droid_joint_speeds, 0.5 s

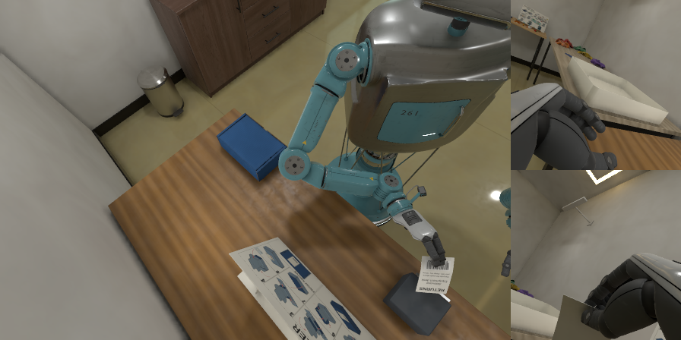R joints 60 32 -93 112 -50 -66 117, 533 -13 189, 76 42 -49, 55 -1 84, 0, tips 15 42 123, 21 52 125, 5 53 124. L joints 42 52 -74 109 143 53 -4, 559 200 119, 70 -63 -32, -68 -73 -6, 28, tips 15 -26 124, 21 -69 126, 4 -69 125. Torso joints 302. Base. Camera 671 -365 960, -46 -16 -88, -7 99 -14

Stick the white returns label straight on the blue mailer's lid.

[-0.01, 0.10, -0.01, -0.03, -0.15, 0.18, 0.23, 1.00, 0.000, 0.000, 0.000, 0.000, 0.000, 0.000, 0.000, 0.000, 0.000, 0.00, 0.00, 0.00, 0.00, 0.00, 0.00, 0.00, 0.70, 0.000, 0.000, 0.000, 0.000, 0.000, 0.000, 0.000, 0.000, 0.000, 0.000, 0.000, 0.000, 0.000]
